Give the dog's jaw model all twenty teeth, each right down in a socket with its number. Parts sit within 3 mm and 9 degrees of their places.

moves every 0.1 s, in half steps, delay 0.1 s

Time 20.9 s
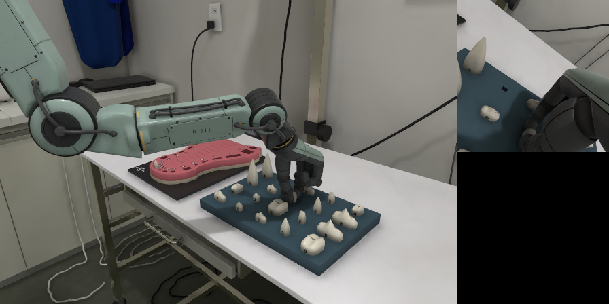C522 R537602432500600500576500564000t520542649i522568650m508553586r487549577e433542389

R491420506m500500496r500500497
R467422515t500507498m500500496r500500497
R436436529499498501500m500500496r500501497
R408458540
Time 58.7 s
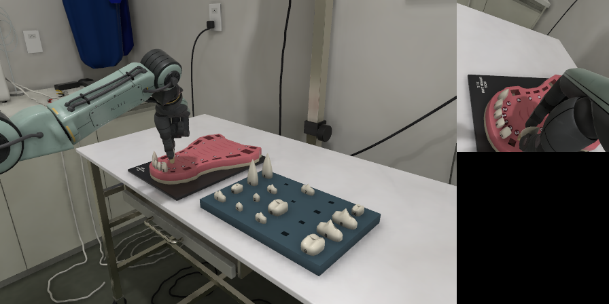C522 R460587467500600500501500600002t519541649i522570651m508554578r487551569e401548381

R499514499500502500500
R497528500
R497532500t502508498
R499530501
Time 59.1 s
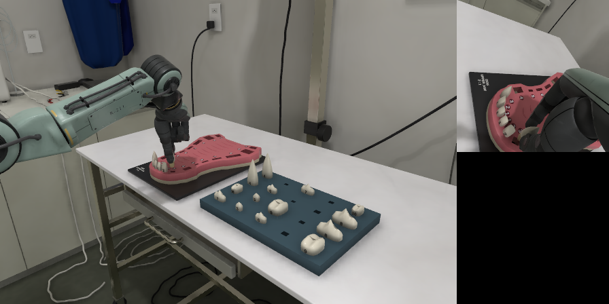C522 R459591467500600500501500600002t519541649i522570651m508554578r487551569e400548381

R500526500
R500522500
R500518500
R500514500t501506498i501494498
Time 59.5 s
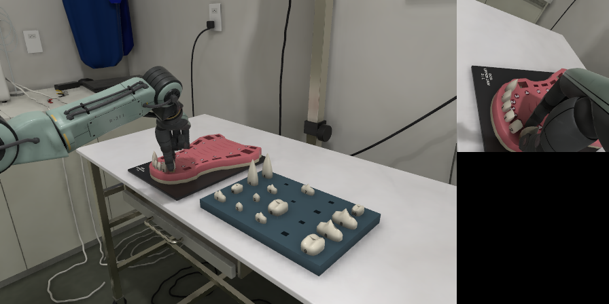C522 R459596467500600500501500600002t520541649i522570651m508554578r487551569e400548380

R500510500t500502499i500498499
Rt500499500i500501500
hold
Rt500499500i500501500
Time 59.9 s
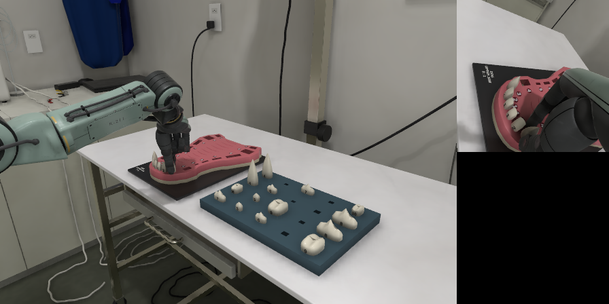C522 R459598467500600500501500600004t520540649i521571651m508554578r487551569e400548380

Rt500499500i500501500
Rt500497500i499503500
Rt500494500i499506500m500500502r500499503
Rt500496500m500501504r500499506
Rm500499507r500498507
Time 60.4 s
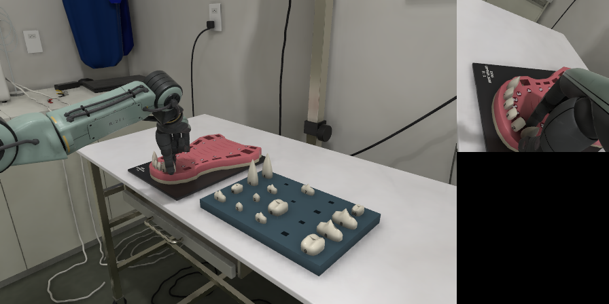C522 R459598467500600500501500600008t519537649i521574651m508554578r487550570e400548380

R500494500t500500499m500500505r500499506
R500476500i500500499r500499505
R503458497500502500500m500500503
R509448492500506500500
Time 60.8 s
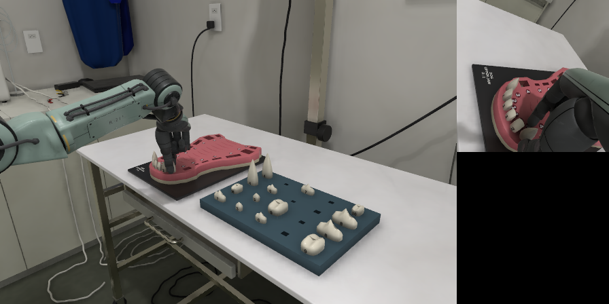C522 R459596467500600500501500600012t519535649i521578651m508554585r487548578e400548380

R521450479500512500500
R549466455500526500500m500500502
R570484434500538500500
R580496422500544500500
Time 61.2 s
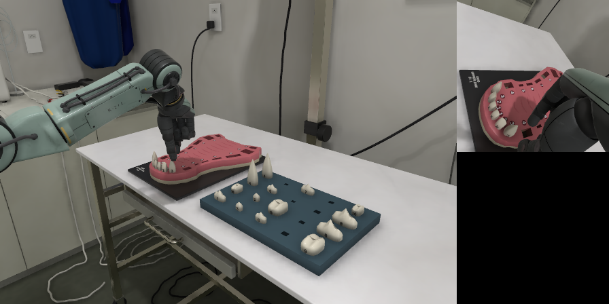C522 R465586462500600500512500599012t519535648i521578650m508553587r487548579e399548380

R586500416499546499500m499499501
R589502416499548499500
R589502416497548500500m500499501
R589502416497548500500
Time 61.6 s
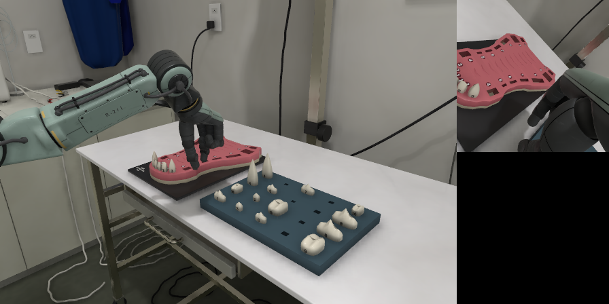C522 R483585444500600501545499589011t519535648i521578650m508553589r487548579e398547380

R584506420499546499500
R571520433499538499500
R553530451497528497500
R527536473497516497500
